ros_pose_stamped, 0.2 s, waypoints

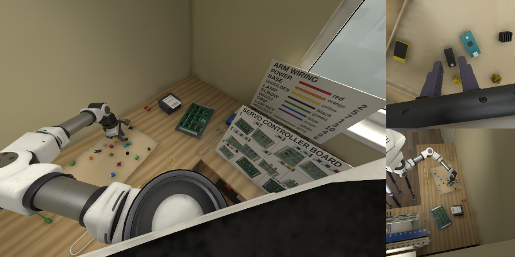R 725 278 45, -1 0 -100, -100 -1 1, 27. Base. Head -15 55. Camera 240 -19 688, 56 -15 -82, -26 -97 0
pose: {position: {x: 0.7254, y: 0.2783, z: 0.0455}, orientation: {x: 0.709, y: -0.705, z: -0.002, w: 0.003}}
gripper: {position: 0.0269}
base: {forward: 0.0000, left: 0.0000, turn_left: 0.000}
head: {pan: -0.262, tilt: 0.959}

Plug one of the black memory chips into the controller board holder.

pose: {position: {x: 0.7253, y: 0.2783, z: 0.0395}, orientation: {x: 0.709, y: -0.705, z: -0.002, w: 0.001}}
